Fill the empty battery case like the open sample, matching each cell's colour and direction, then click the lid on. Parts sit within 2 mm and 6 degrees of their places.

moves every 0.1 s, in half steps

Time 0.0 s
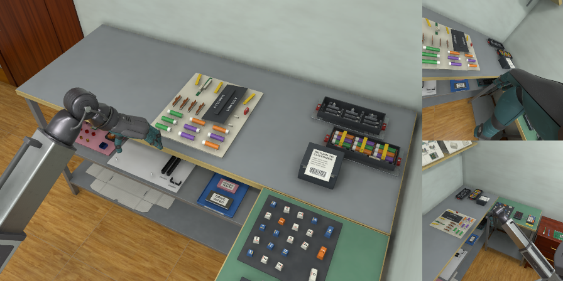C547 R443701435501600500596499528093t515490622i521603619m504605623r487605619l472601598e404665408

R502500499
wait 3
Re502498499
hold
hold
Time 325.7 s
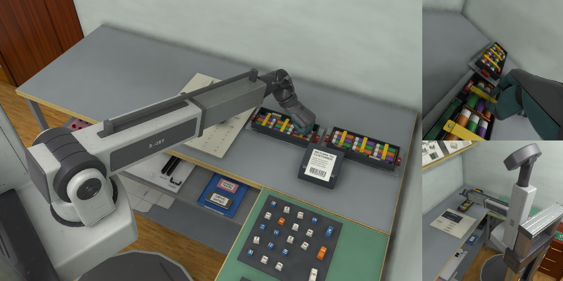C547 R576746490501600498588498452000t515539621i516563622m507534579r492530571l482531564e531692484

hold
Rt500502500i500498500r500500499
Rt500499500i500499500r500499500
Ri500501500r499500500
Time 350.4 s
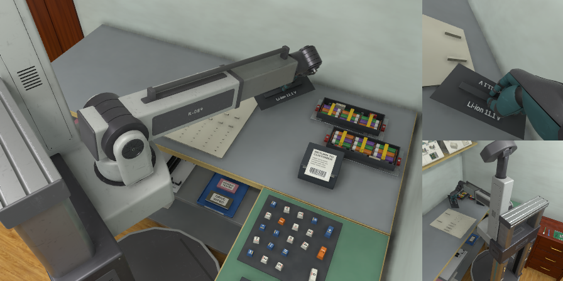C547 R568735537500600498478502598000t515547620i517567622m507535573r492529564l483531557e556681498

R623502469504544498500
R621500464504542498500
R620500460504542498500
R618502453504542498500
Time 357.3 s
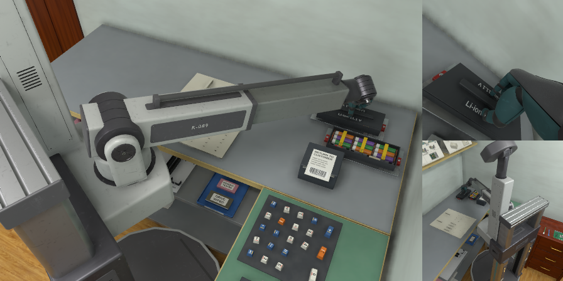C547 R626743514503600504547495588016t515521623i515570623m507536586r491531578l481532570e593690476

Ri500495500
Rt500507499i501495499
Rt500507499i501495499
Ri500498500
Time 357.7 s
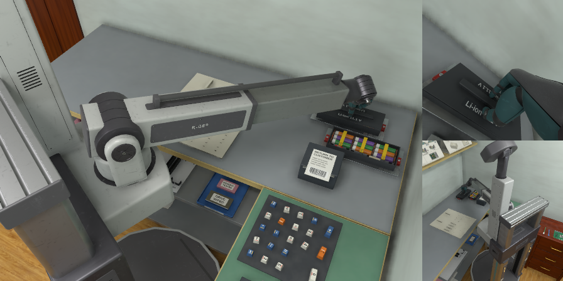C547 R627743514503600504547495588010t515525622i516564622m507536586r491531578l481532570e593690476

Rt500506500i500502501
Rt500506500i499507501
Rt500506500
Rt500506499
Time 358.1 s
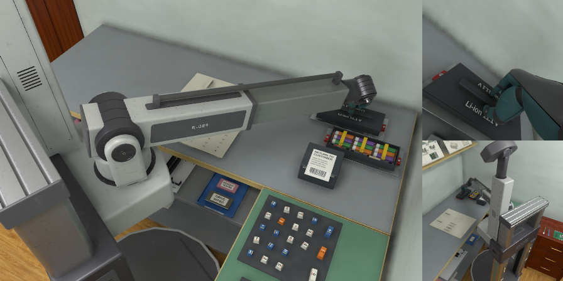C547 R627743514503600504547495588009t515529623i515570623m507536586r491531578l481532570e593690476

Rt500507499i500501500
hold
hold
Rt500505500
Rt501507498i501491499m500500499r500500499l501500499
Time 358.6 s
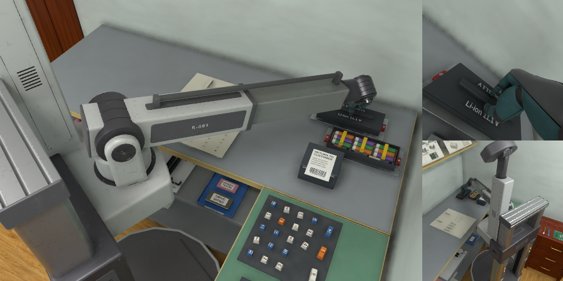C547 R627743514503600504547495588005t515533623i515570623m507536586r491531578l481532570e593691476

Rt501515494i502482497m500498496r501499496l502499497
Rt502522490i503476494m500498496l502499496
Ri503482495m500498496r500499496l502500496
Rt503524490i504479493m500498496r500499496l502500496
R501504501m500499496r500499496l501500496
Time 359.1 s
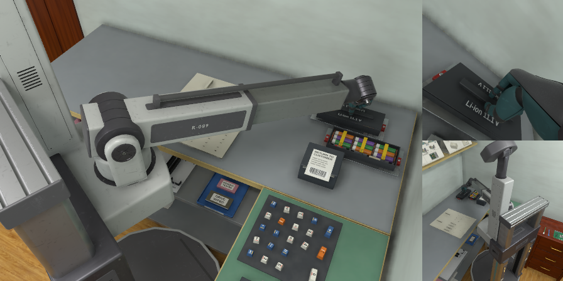C547 R627743514503600505547494588000t515535621i516562622m507534582r492530574l483531566e593691476

R501510501m500499496r500499496l501499496
R500516503m500499496r500499496l501499496
R500522503m500499496r500499496l501500496
R500528503m500499496r500499496
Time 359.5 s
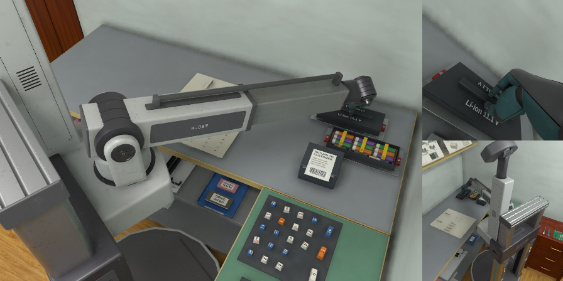C547 R627743514503600505547494588000t516536621i518563622m507532576r492529569l484530560e593691476

R502534504m500499496r500500496
R502538504i501478493m500500497l500500499
R500538506
R503504503500500500500m500501498r500500497
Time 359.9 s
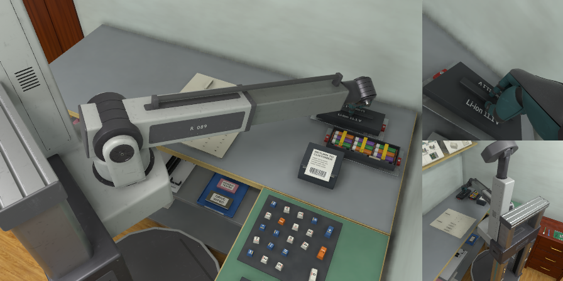C547 R626744513503600504547495588000t516537620i516564623m507532572r492528566l483531557e593692476

R506504503
hold
Ri503481494m500500499
hold
